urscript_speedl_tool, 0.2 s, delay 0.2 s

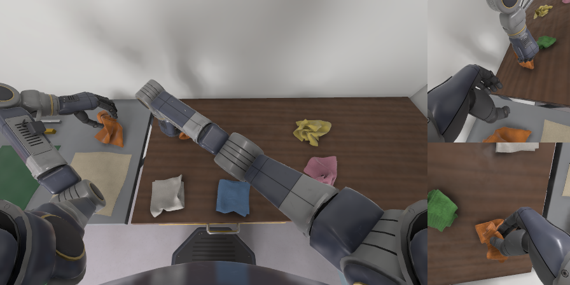R -121 569 447, 43 64 64, -41 77 -49, 1, tips 21 43 123, 17 61 126, 4 57 124, -13 53 122, -28 54 110. L -370 469 391, 19 97 15, -75 25 -61, 40, tips 15 -19 125, 21 -74 126, 4 -75 125, -12 -75 122, -28 -77 109. Base. Head 0 57. Camera 1471, 0 84 54, 100 0 0

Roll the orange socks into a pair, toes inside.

speedl(in_tool([-0.010, -0.004, 0.025, 0.29, -0.27, -0.24]), a=5) # right
rq_move(255) # right
set_thumb([0.000, 0.000, 0.000]) # right
set_index([0.000, 0.000, 0.000]) # right
set_middle([0.000, 0.000, 0.000]) # right
set_ring([0.000, 0.000, 0.000]) # right
set_little([0.000, 0.000, 0.000]) # right
speedl(in_tool([0.000, 0.000, 0.000, 0.00, 0.00, 0.00]), a=5) # left
rq_move(151) # left
set_thumb([0.000, 0.000, 0.000]) # left
set_index([0.000, 0.000, 0.000]) # left
set_middle([0.000, 0.000, 0.000]) # left
set_ring([0.000, 0.000, 0.000]) # left
set_little([0.000, 0.000, 0.000]) # left
set_base([0.000, 0.000, 0.00])
set_head([0.00, 0.00])
